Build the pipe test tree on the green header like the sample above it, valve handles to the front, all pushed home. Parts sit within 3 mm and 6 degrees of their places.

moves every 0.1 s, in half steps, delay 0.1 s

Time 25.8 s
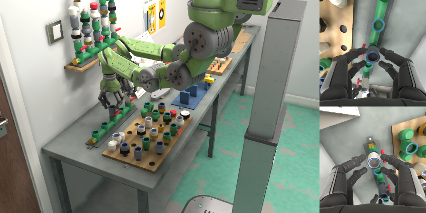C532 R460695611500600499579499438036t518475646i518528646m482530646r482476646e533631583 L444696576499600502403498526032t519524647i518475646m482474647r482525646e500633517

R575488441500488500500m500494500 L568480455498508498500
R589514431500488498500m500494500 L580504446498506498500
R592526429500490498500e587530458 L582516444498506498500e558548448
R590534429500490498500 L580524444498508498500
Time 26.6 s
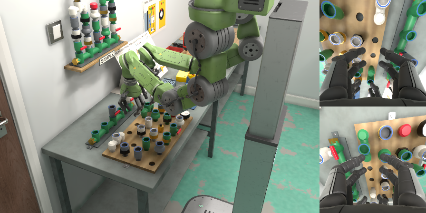C532 R491701587499600501587501451033t518475646i518524646m482524646r482476646e568642568 L473697556499600502407499536032t519524647i518475646m482476646r482524646e524649495

R528526480500490500500 L580526446498506498500
R513516491500494500500 L574526447498508498500
R504510496 L568526453498508498500
L551524466498508498500
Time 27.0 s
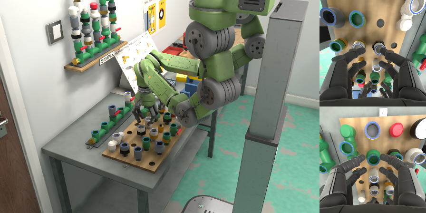C532 R496705583500600500590500456033t518475646i518524646m482524646r482476646e572644567 L489703545499600501409499541032t519524647i518475646m482476646r482524646e535652481

L532518478498506498500
L517512489
L508506497
R502498498
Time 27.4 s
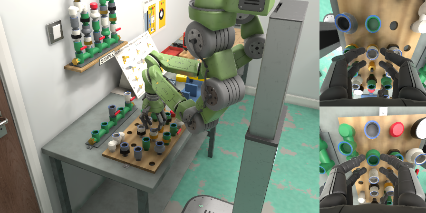C532 R496706583500600500590500456033t518475646i518524646m482524646r482476646e571644567 L495706541500600500410500544032t519524647i518475646m482476646r482524646e538653478

L500500500
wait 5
L502500500
hold
hold
hold
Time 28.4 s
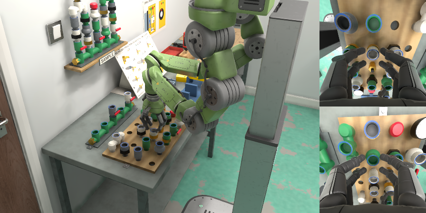C532 R496706583500600500590500456033t518475646i518524646m482524646r482476646e572644567 L495706541500600500410500543032t519524647i518475646m482476646r482524646e538653478

R502516500t500504500i500496500m500496500r500504500 L502518500t500495500i500504500m500505500r500495500
R504530500 L502536502
R504532500i500496500m500496500 L502536502t500494500i500504500m500505500r500495500
R502522498t500504500i500496500m500496500r500504500 L500522500t500495500i500504500m500505500r500495500
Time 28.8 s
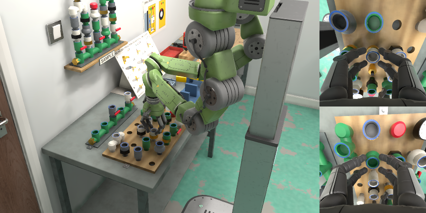C532 R496711583500600500590500456026t518479646i518521646m482520646r482480646e572645567 L495712542500600500410500543024t519519647i518479646m482480646r482520646e538654478

Ri500496500m500496500r500504500 L500510498t500495500i500504500m500505500r500495500
R502502498t500504500i500496500m500496500 L502504498t500495500i500504500m500505500r500495500
Rt500504500i500496500m500496500r500504500 Lt500499500i500504500m500499500r500495500
Ri500496500m500496500r500504500 Lt500499500i500500501m500501500r500499500
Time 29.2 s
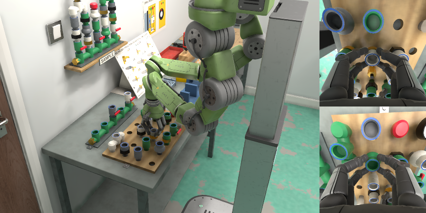C532 R496712583500600500590500456017t518483646i518517646m482517647r482483646e572646567 L495713542500600500410500543017t519515647i518482646m482483647r482515647e538654478

Rt500499500i500495500m500501500r500499500 Lt500495498i500505499m500507498r500494498
Rt500502499i500496498m500496498r500504498 Lt500490496i500511496m500514495r500489495
Rt500506498i500491496m500490496r500509496 Lt500488495i500515493m500517493r500485493
Rt500509497i500490495m500487495r500513495 Li500514494r500486494
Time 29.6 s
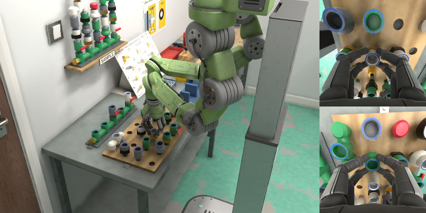C532 R496712583500600500590500456014t518484646i518514646m482515646r482484646e572646567 L495713542500600500410500543014t519513646i518483646m482484647r482514646e538654478

Ri500490496 Lt499490496
Rt500508497i500490496r500512496 L502498498t499491496i500515494
R502486500m500488496r500512496 L502486498
R502470500i500489496 L502470500
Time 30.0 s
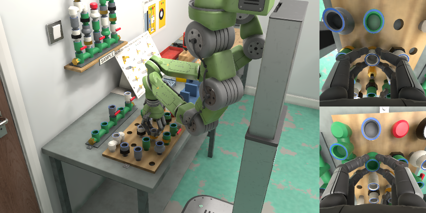C532 R496711583500600500590500456012t519485646i518514646m482515646r482485646e572646567 L495713542500600500410500543014t519513646i518483646m482484647r482514646e538654478

R498446500m500487495r500513495 L502446500
R492430499t500508497 L498426500
R473428506i500489496r500514495 L482414505
R451440512i500488495m500486495 L459416513
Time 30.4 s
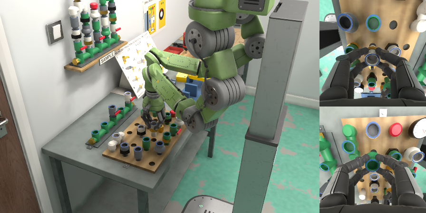C532 R494699583500600500590500456011t519486645i518513645m482515646r482485646e570642567 L494699542500600500410500544014t519513646i518483646m482484647r482514646e537650479

R431460517 L428444521
R420482520 L406476529
R414494522 L395496530
R414496522 L395502532
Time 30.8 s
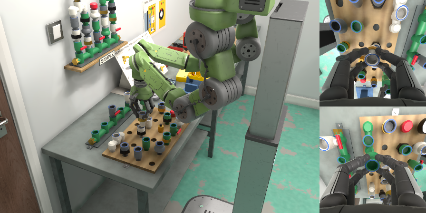C532 R478694587501600500590499456010t519487645i518513645m482514646r482484646e553638571 L476692547501600500410501543014t519513646i518483646m482484647r482514646e526647491

R416494520 L397504530
R418496518 L399504531
R420496520 L397502530
R424500518 L397504530
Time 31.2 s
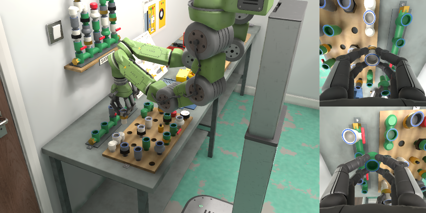C532 R461694592501600500590499456010t519487645i518513645m482514646r482484646e536632575 L455693554501600500410501544014t519513646i518483646m482484647r482514646e510643503

R441504516 L406506527
R461506509 L418506524
R484506505 L441508518
R496502500 L465508511
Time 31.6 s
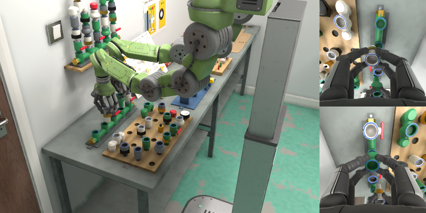C532 R451695594501600500590499456010t519487645i518513645m482514646r482484646e527628577 L437695559501600500410501543014t519513646i518483646m482484647r482514646e497636510

L486508505
R504498498
L500502500
hold
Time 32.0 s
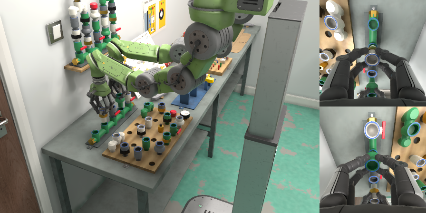C532 R451695594500600500590500456010t519487645i518513645m482514646r482484646e527628577 L435696560500600500410500543014t519513646i518483646m482484647r482514646e495635511

hold
hold
R504504498500496502500t499509496i500486494m500484493r500517493 L502504498500504500500t499490496i501518492m501520491r501483493
R504512498500494502500t499514494i500479490m500477489r500523489 L500512498500506500500t499485493i501525488m501526487r501477489
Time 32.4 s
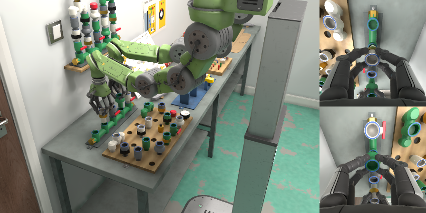C532 R451696594500600500590500457010t519487645i518513645m482514646r482484646e527629577 L435697560500600500410500544014t519513646i518483646m482484647r482514646e495635511

R504522498500496502500t499514493i500478489m500476488r500524488 L500522498t499484493i501526487m501527486r501476488
R502528500 L500528500t499483492i500525488m500526487r500475487
R504520500 L502532500
Rr500524489 L500542496500500500500
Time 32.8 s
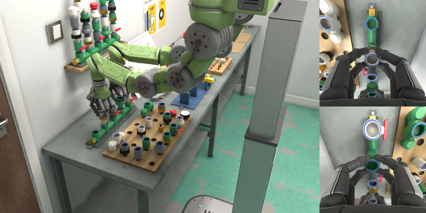C532 R452700594499600500591501458007t519488645i518511645m482513645r482485645e527630577 L435702560501600500411501546013t519512646i518483646m482485647r482514646e494635512

R500502500 L498542496
L500544494
L502544494
R496504502 L502538494
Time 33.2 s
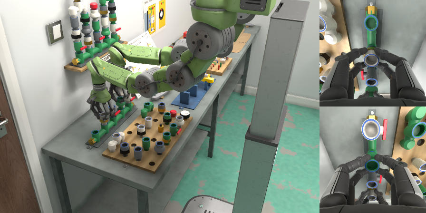C532 R452700594498600500591502458007t519488645i518511645m482513646r482485646e527630577 L434704561500600501411500546014t520510645i518480646m482483646r482512645e493635513

R494516504 L502520494
R496530502 L503502492
R498538500 L502496494
R502542500 L502494494
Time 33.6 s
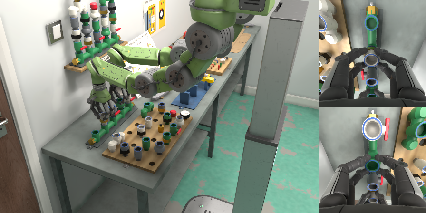C532 R451703594499600499591501458007t519489644i518513644m482515645r482486645e527631577 L434704561501600500411501546013t520510645i518481646m482483647r482512645e494635512

R504544500
R504540500
R504522500
R504504500
